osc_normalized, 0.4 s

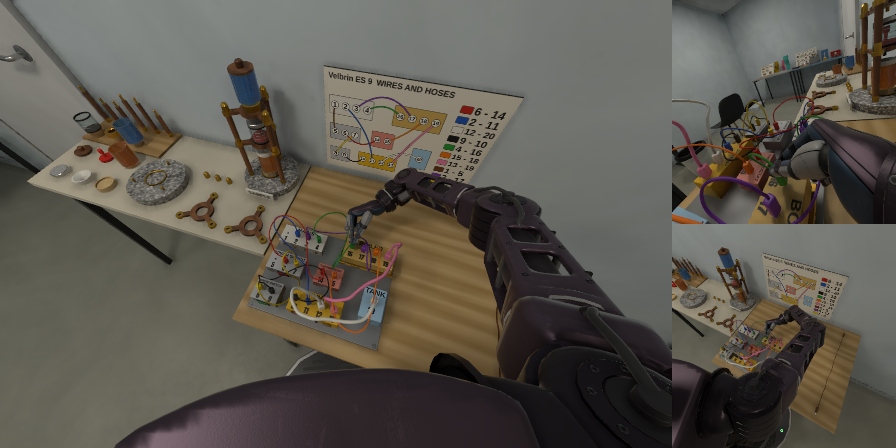R 423 -77 95, -78 33 -54, 39 92 1, 0, tips 15 34 106, 14 43 106, 5 36 58, -8 34 52, -17 33 47. Base. Head -5 57. Camera 118 -7 649, 54 -4 -84, -8 -100 0

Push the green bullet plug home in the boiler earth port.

[0.003, -0.004, -0.012, 0.000, 0.000, 0.000, 1.00, 0.000, 0.000, 0.000, 0.000, 0.000, 0.000, 0.000, 0.004, -0.022, 0.001, 0.001, -0.025, -0.006, 0.007, -0.017, 0.000, 0.000, 0.000, 0.000, 0.000]
